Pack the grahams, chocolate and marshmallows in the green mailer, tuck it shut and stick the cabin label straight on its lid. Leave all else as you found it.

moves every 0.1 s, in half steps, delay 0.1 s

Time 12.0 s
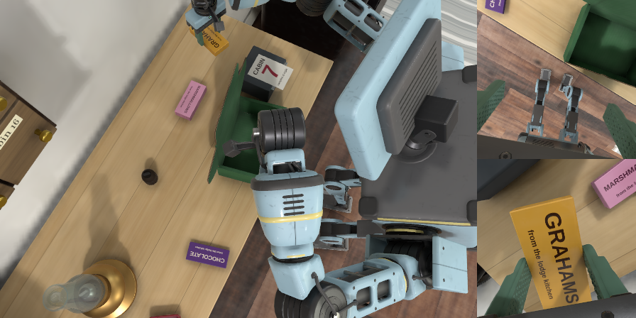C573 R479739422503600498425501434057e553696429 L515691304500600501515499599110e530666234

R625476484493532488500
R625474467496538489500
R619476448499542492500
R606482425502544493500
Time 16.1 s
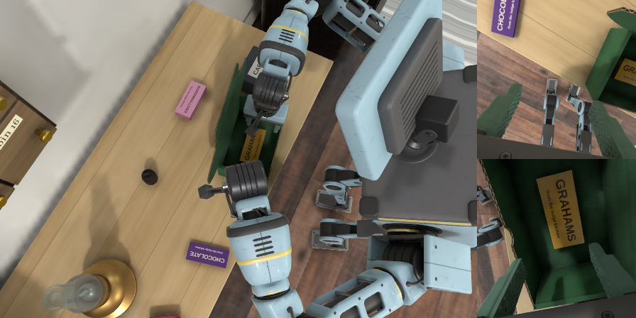C573 R518744353500600498404500526071e549689421 L500721287500600500517500599075e526683218

R541478619496496500500 L445602442500504500500
R531484625 L445602440e509548462
R514490625497500499500 L445602440500502500500
R498494627497504499500 L445602442501504502500
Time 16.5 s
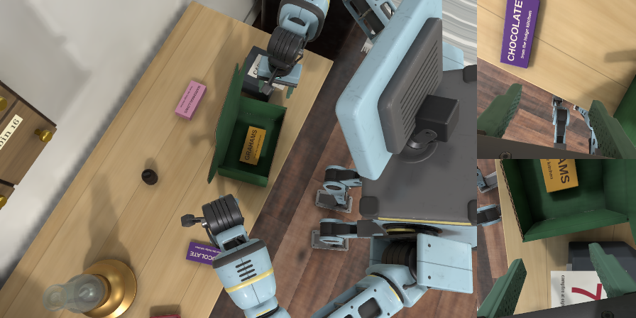C573 R526739378499600495403500524071e568691441 L489743274500600500519500598075e527695209

R473498624497508499500 L446604444
R450500616497510499500e536516522 L449602447498502501500
R424500598500514500500e500500500 L461588459498502501500
R402500579504520499500 L475566475
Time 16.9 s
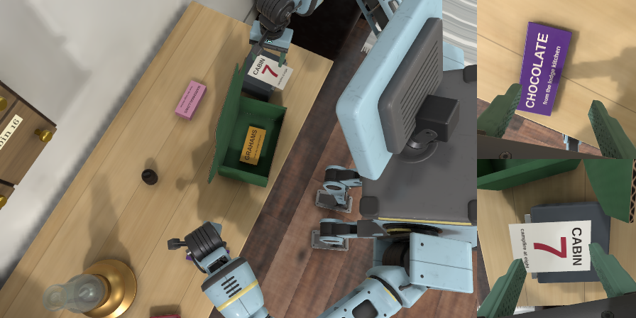C573 R519738403499600492405502530071e581696451 L478765262500600500521500598075e528706205

R385498546506524498500 L489536489
R374498518506524498500 L496510495
R373506489506524500500
R378516466507524502500
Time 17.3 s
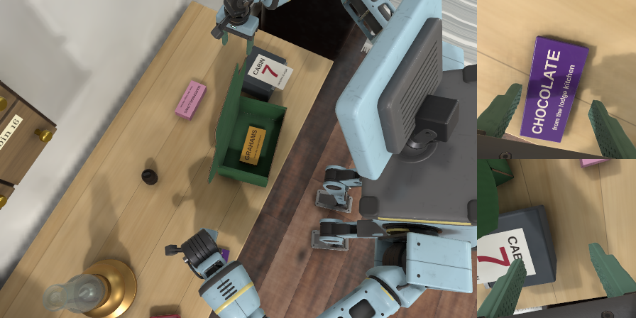C573 R495738412501600495411503546071e568695443 L476772260500600500522500598075e528710204

R399544449507520502500e413502413
R423568444506516500500e435518426
R456574459504512500500 L501500502
R482566475
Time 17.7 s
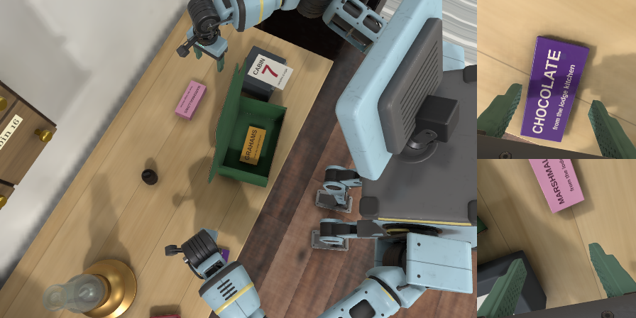C573 R476748402501600499418501557071e550696425 L476772260500600500522500598075e528710204

R496540489
R500514494
hold
hold
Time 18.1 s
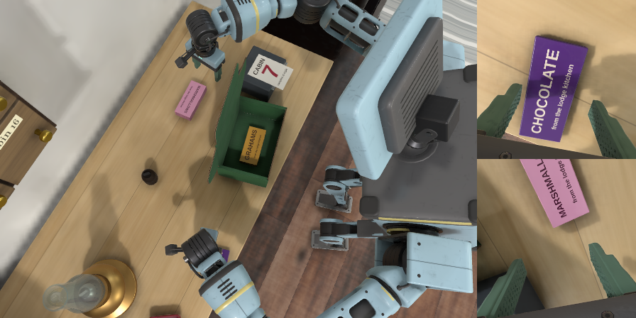C573 R475755400500600500419500559071e548700424 L476772260500600500522500598075e528710204

hold
L499502496
L499504492
L498506490
L499506492
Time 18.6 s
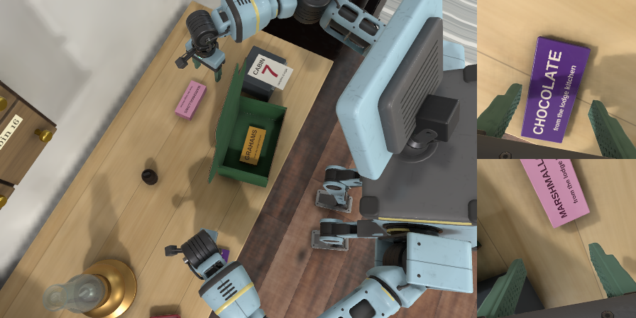C573 R475755400500600500419500559071e548700424 L475772259500600500522500598075e528710204

L499508496500498500495
L499508498
L500506500500500500494
L500506500
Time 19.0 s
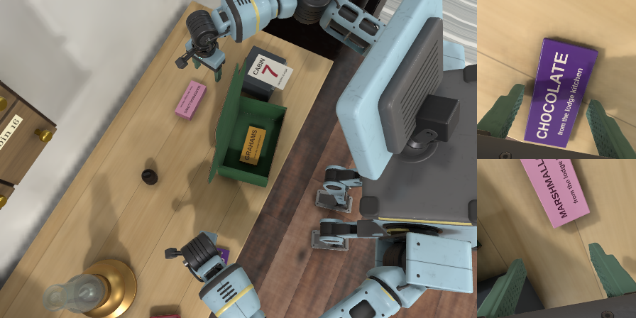C573 R475755400500600500419500559071e548700424 L475774258500600500521500598070e529711203

hold
L500502500
L500500500500500500485
hold
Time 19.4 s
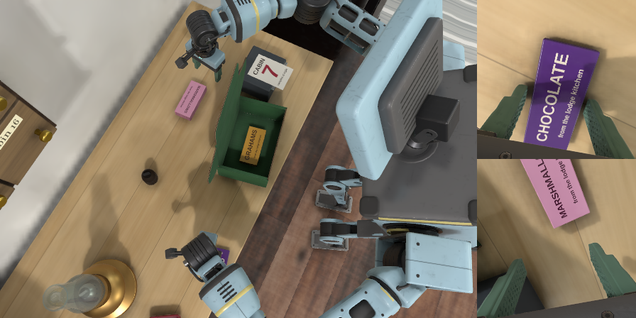C573 R475755400500600500419500559071e548700424 L475775258500600500521500598064e529711203

hold
hold
L500500500500500500496
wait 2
L500472500
L504444505500502500500e500474500
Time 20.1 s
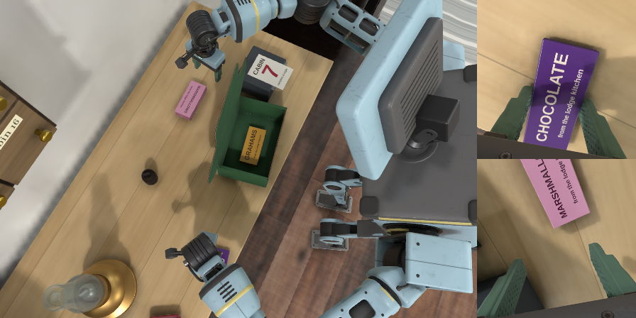C573 R475755400500600500419500559071e548700424 L475774258500600500521500598052e529711203

L525426525500518500500e501462502
L551428549500534500500e500466504
L563434574502542499500e494468513
L570452587499546498500
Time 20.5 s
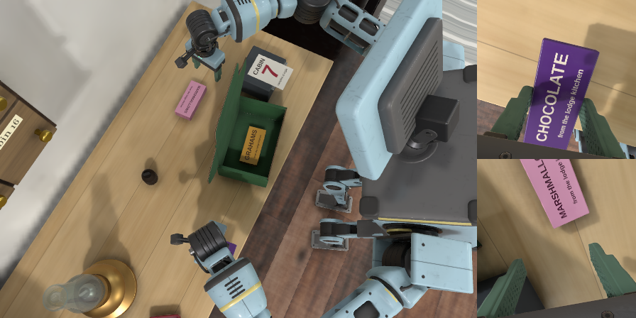C573 R475756400500600500419500559071e548700424 L484758268500600500541500591052e528703205

L566456599500550500500
L560462606500554500500
L555466610502560499500e467474575
L549468612502566499500
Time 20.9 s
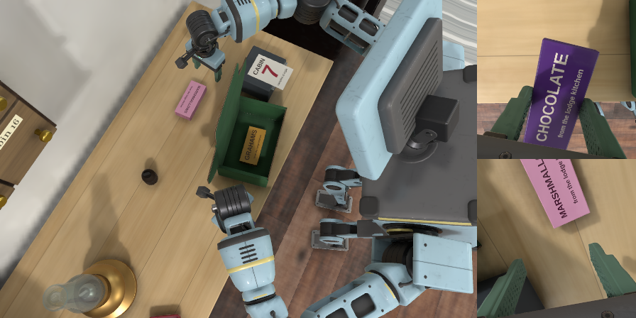C573 R475755400500600500419500559071e548700424 L496750287499600500570500572052e524700213

L544474614500572500500
L541480617500578500500
L537486619500580500500e478494609
L533492620500578500500e486490615
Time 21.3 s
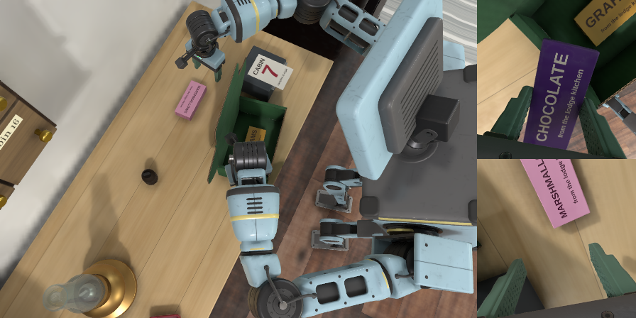C573 R475755400500600500419500559071e548700423 L505745312500600500597500524052e517696233

L531502621500568500500
L527512616500554500500
L519516593500536500500
L509512569503520501500
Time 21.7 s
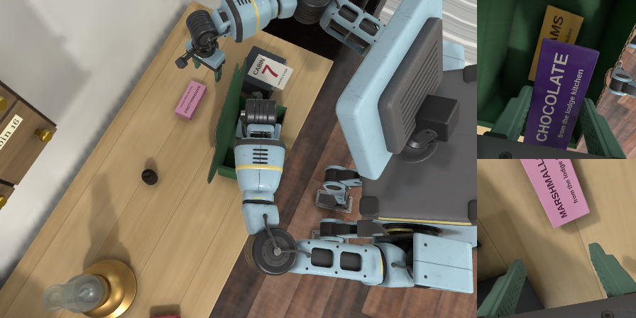C573 R475755400500600500419500559071e548700423 L512746337500600499598500478052e515696258

L503508535
hold
R500500500 L499500498500500500500
hold
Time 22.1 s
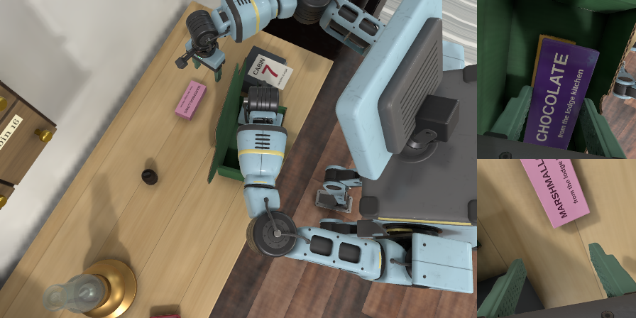C573 R475755400500600500419500559071e548700423 L512748344500600500596500473052e516698267

hold
L496522501
L494546502e497518499
L492564501e496528501
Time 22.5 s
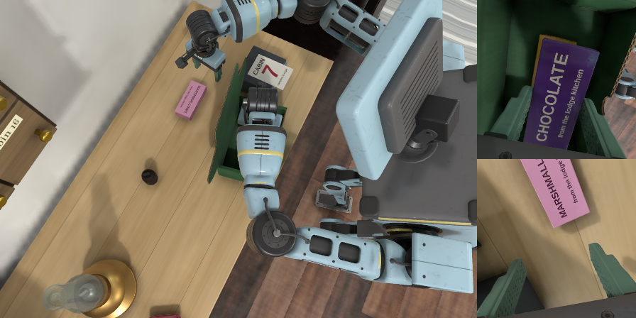C573 R475755400500600500419500559071e548700424 L512751344500600500596500473052e516699267

L492566501e496532501
L494558502
L494544502
L496534501
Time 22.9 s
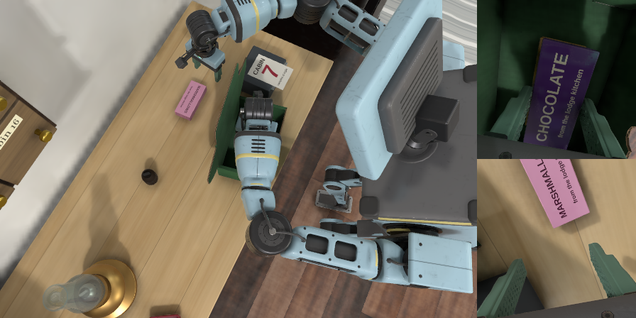C573 R475755400500600500419500559071e548700424 L510764345500600500596500473052e515705268

L496530501500500500514
L498518501
hold
hold
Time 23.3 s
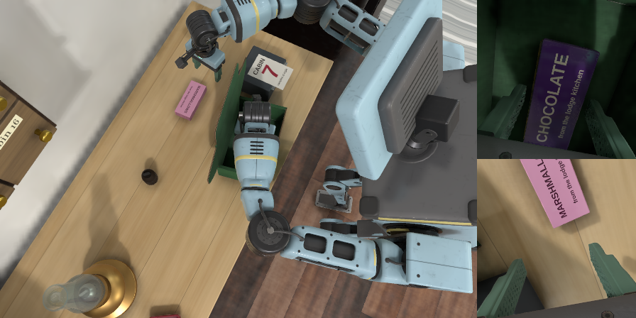C573 R475755400500600500419500559071e548700424 L510769345500600500596500473066e515709268

hold
hold
L502476499
L504448499
L507418497e503452497
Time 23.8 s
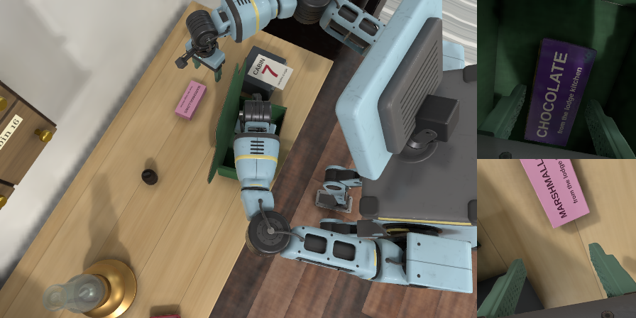C573 R475755400500600500419500559071e548700424 L510763345500600500596500473066e515706268

L510404492504502499500e503444486
L511412468520506490500
L509436439538510481500
L504466415552512474500
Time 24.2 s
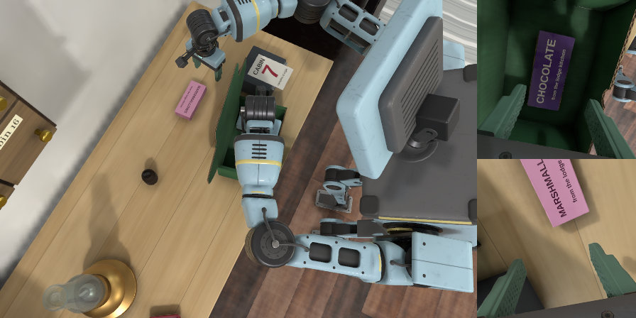C573 R475755400500600500419500559071e548700424 L512746338506599514595498469066e514700254

L502484405562514472500
L503490402561514474500
L504486404552512478500e551570354
L503486424537508486500e548544396
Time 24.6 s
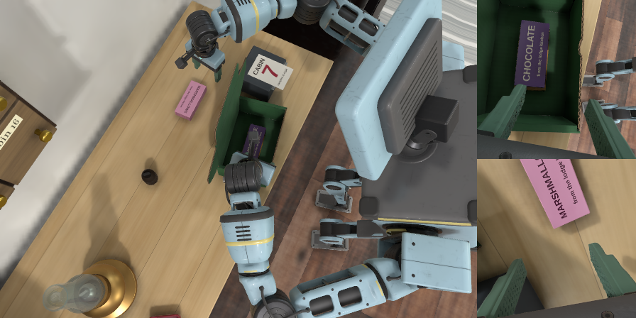C573 R475755400500600500419500559071e548700424 L513742317526582552591497458066e521717218

L501488446522504491500e535522435
L501494474
L499498492
hold
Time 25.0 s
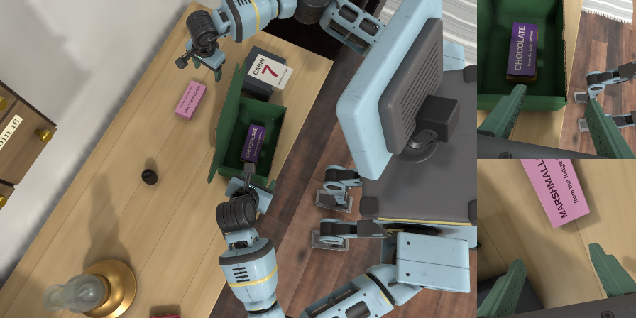C573 R475755400500600500419500559071e548700424 L513740310530575559590499456066e525720209

hold
R500498500 L500500500
R500488500e500496500 L500490500e499516509
R500470500501502502500e501490497 L500472500e500522517
R500452500e502478495 L501456502501500502500e502514523
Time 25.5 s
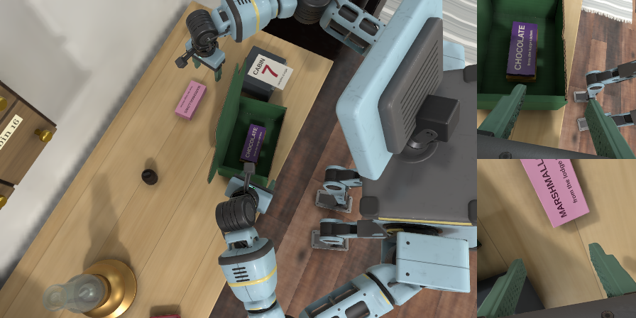C573 R475754400500600500419500559071e548700424 L513740310530575559590498456066e525721210

R500442500501500502500e502468493 L500444500e503500525
R500446500e501466491 L500448500e504490522
R500454500e502468489 L500456500e506482517
R499460498e502466489 L500460500500500500500e508478516
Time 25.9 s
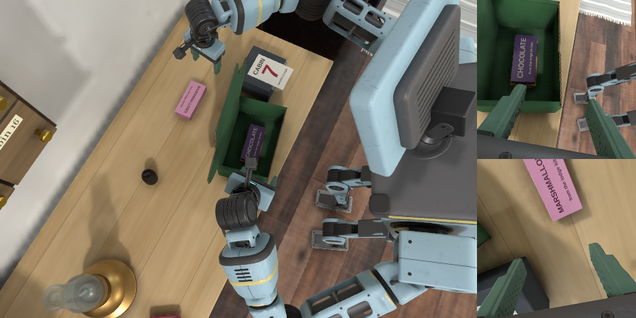C573 R475743400499600500419499559071e549694422 L513729310529575559590499456066e526721215

R500462500e503464486 L501460502e510478515
R500466500e502466484 L500464500e513480517
R500478500499500498500e504472481 L498476501e517486517
R500500500e501488485 L498494501499500498500e517500515
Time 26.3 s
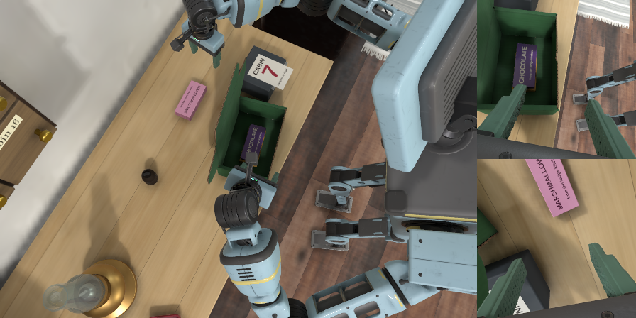C573 R475733400499600500419499559071e549685418 L513719310529575559590499456066e529716219

R500510500499500498500e499502492 L498506501e508508510
hold
L500498500500500500500
hold
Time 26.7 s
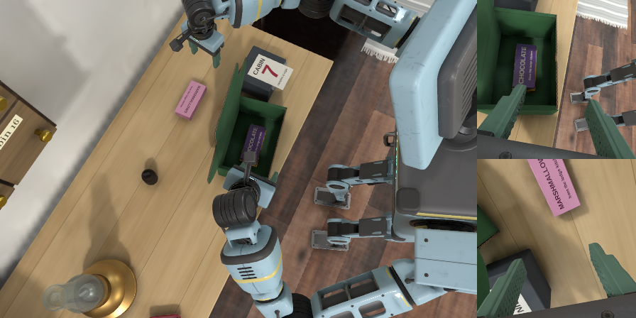C573 R475735400501600500419501559071e549685417 L513720310530575559590498456066e530717220

hold
L500498500 B504497506
B512489519
B521481533
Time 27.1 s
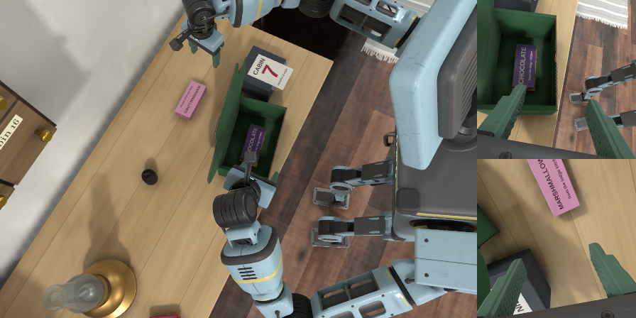C573 R474734400500600500419500559071e548685417 L513719310530575559590498457066e530717220

B528475543
B531473547
B530475544
B524480536
